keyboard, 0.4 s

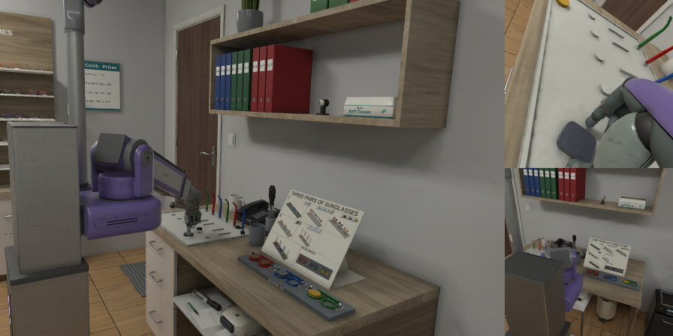R -277 589 1764, -1 100 -1, -9 1 100, 24, tips 15 18 122, 15 76 123, 7 37 86, -8 31 79, -18 32 70. Base. Camera 618, 1 15 99, 100 -4 0

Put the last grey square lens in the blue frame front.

> f2 x5 thumb 0 4 0 index -1 -4 0
